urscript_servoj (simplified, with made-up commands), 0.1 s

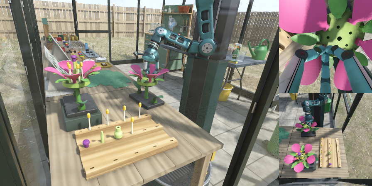R joints 51 -22 131 35 -88 122, 250 -109 190, 0 0 -100, -98 -22 0, 0, tips 0 -9 153, 7 4 154, -6 4 152. Torso joints 826. Base. Camera 852 649 509, -53 -74 -41, -83 56 4
servoj([0.8911, -0.3927, 2.2836, 0.6193, -1.5416, 2.1239])
rq_move(255)
set_thumb([0.000, -0.009, 0.153])
set_index([0.007, 0.004, 0.154])
set_middle([-0.006, 0.004, 0.152])
set_torso([0.826])
set_base([0.000, 0.000, 0.0000])

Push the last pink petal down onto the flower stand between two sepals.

servoj([0.8842, -0.4006, 2.2422, 0.6166, -1.5003, 2.1021])
set_thumb([0.000, 0.004, 0.145])
set_index([-0.012, -0.006, 0.139])
set_middle([0.009, -0.005, 0.140])
set_base([0.000, 0.000, 0.0004])
